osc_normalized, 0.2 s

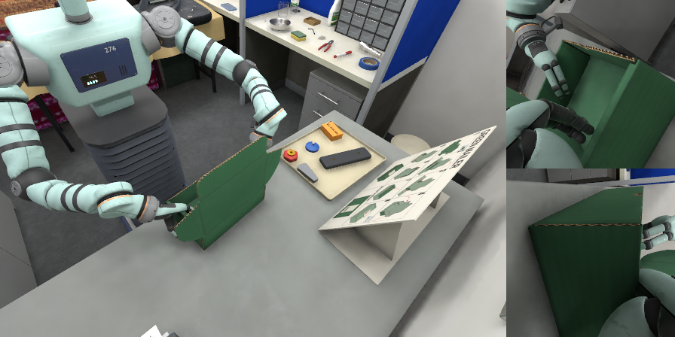R 628 -51 849, 65 6 -76, -4 100 5, 30, tips 13 18 104, 18 60 105, 3 61 105. L 603 172 874, 26 0 -97, 0 100 0, 71, tips 13 3 105, 18 -80 106, 3 -81 105. Base. Camera 969 -150 1484, -49 44 -75, 65 76 3

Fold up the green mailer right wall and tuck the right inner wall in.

[-0.074, -0.006, 0.109, -0.006, 0.080, 0.044, 0.25, 0.000, 0.000, 0.000, 0.000, 0.000, 0.000, 0.000, 0.000, 0.000, -0.085, -0.001, 0.084, -0.023, -0.115, 0.043, -0.76, 0.000, 0.000, 0.000, 0.000, 0.000, 0.000, 0.000, 0.000, 0.000, 0.000, 0.000, 0.000]
